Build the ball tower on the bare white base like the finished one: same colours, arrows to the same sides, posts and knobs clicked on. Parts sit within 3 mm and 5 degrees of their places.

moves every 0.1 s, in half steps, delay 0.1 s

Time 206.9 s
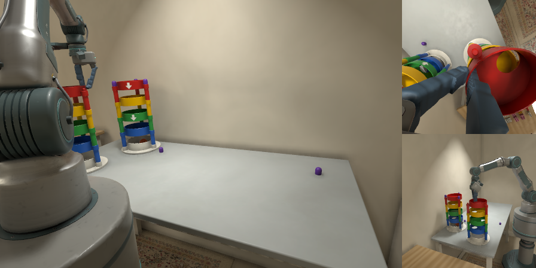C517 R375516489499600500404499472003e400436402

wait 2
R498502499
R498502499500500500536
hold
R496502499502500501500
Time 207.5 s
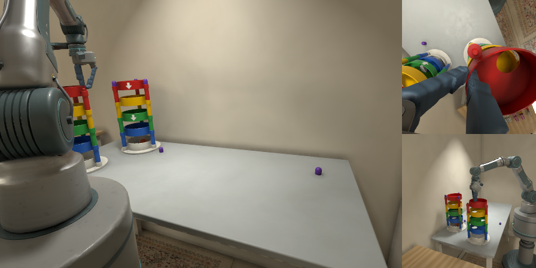C517 R375516489499600500404499472003e400435401

hold
hold
R498502501
R498500501
R496484499
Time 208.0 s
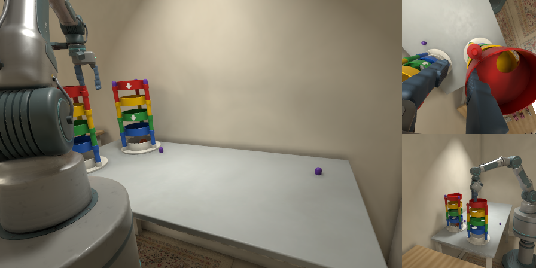C517 R375516489499600501404499472042e400435401

R494464498499500498500
R495446496
R501442496
R529458492500504500500
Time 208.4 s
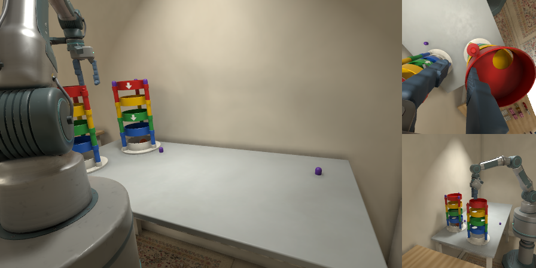C517 R374509489500600501404500472042e400435400

R565482485500510500500
R596506476502512501500
R612518472504514501500
R620526469504516499500
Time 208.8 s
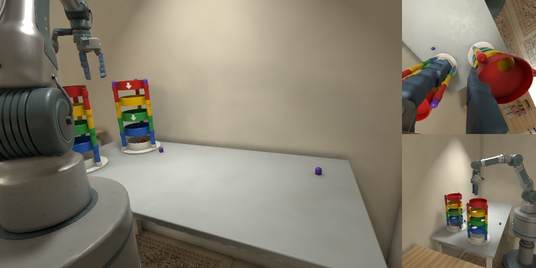C517 R386504486499600501403500477042e406430395

R620530470502516498500
R618534471502516498500
R619536472502514498500
R620538470502514498500
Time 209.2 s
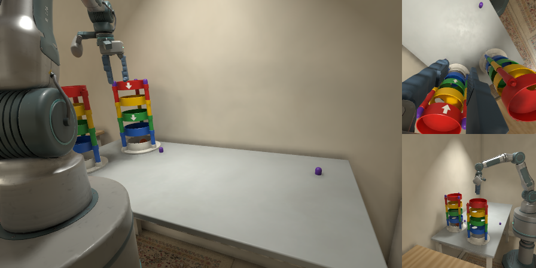C517 R412510480499600504401499488042e415425386

R619538469502516498500
R620540470502516498500
R619540471504516498500
R618540471504516498500
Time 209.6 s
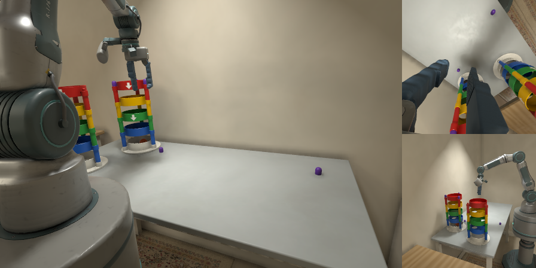C517 R437517474499600506400499499042e423424382

R619540472504516496500
R618542472502514496500
R620544471502514498500
R620542472504516498500
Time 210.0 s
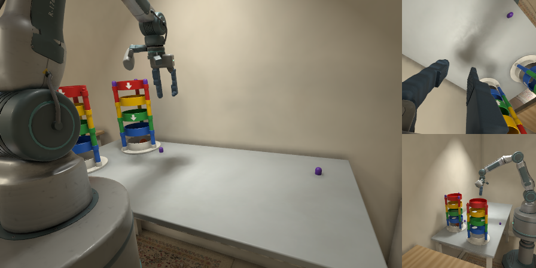C517 R462526468500600508401499510042e430424381

R619544471504516497500
R617544471504516497500
R619546472501516496500
R619546472501516496500
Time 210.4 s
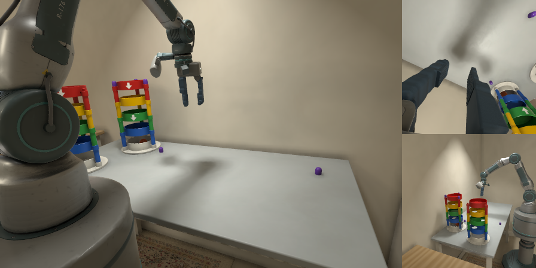C517 R487534462501599511402498521042e440427383

R619546473503514497500
R619546472503514497500
R619546472503516497500
R617548472503516497500
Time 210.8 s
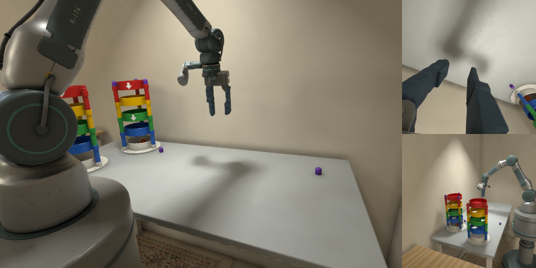C517 R512544456503599512405499531042e453432387

R618548472503516497500
R618548472502516495500
R617550473502516495500
R616552473503514496500
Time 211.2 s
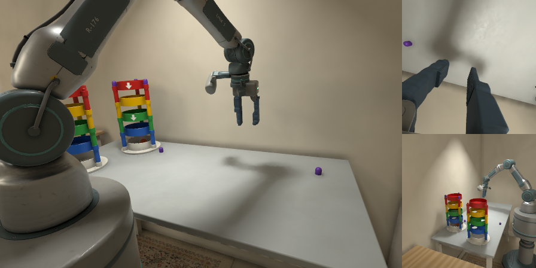C517 R537553450505599513409499542042e468441389

R616552472503514496500
R616552471503516496500
R614554473502516496500
R614556474502516496500
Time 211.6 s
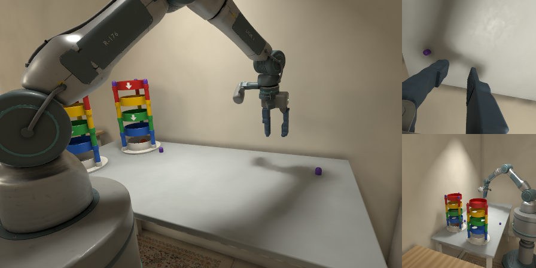C517 R562564444508599514414499551042e484454389

R612560474504516495500
R605560475504514495500
R592560476502512496500
R566552484502510496500
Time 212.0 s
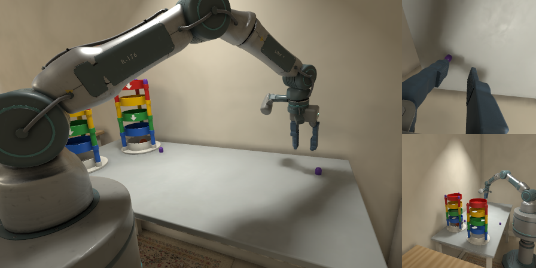C517 R585576438510598515420499560042e498473388

R538542490502508496500
R514522498
hold
R496502501
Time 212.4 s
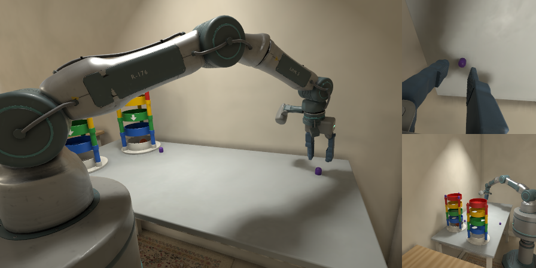C517 R596584436513598515424500565042e504486388

hold
hold
R496516498500502500500
R496534495
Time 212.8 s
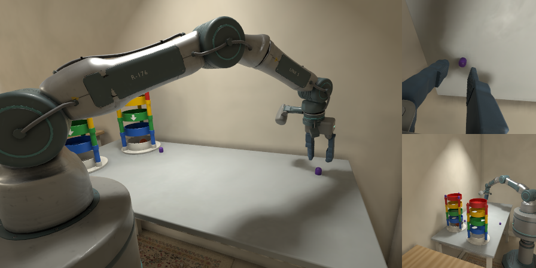C517 R596585436513598515424500565042e504486388

R498550494
R500550494
R500544494
R500532494
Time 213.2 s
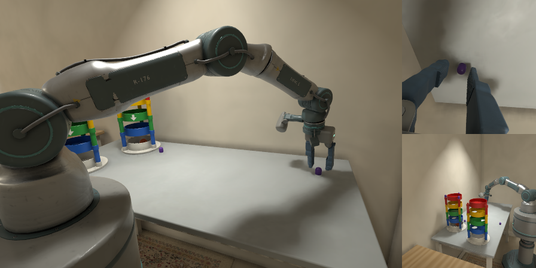C517 R596593436513598515424500565042e506491388

R498518494
hold
hold
hold
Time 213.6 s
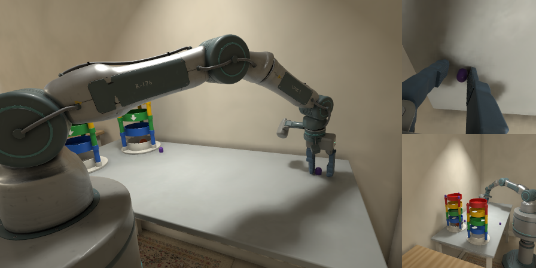C517 R597598435513598515424500565042e507494388

R496500498500500500460
R496500498500500500460
R496500498500500500460
hold
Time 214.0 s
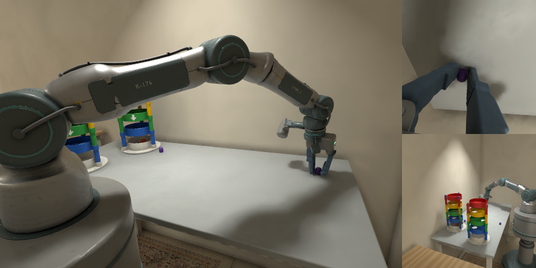C517 R597598435513598515424500565020e507495388

hold
hold
R493496498
R493490498
R496484498
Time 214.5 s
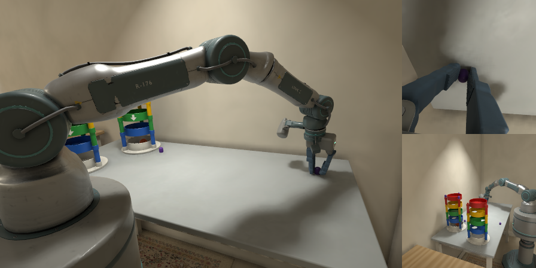C517 R597598435513598515424500565020e507495388

hold
hold
hold
B500501500
B500507500
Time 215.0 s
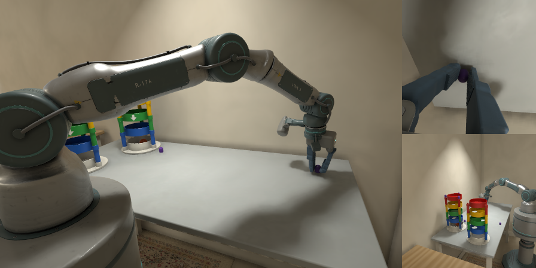C517 R597596435513598515424500565020e507494388

R493498498 B500517500
B500528500
B500538501
B500549500
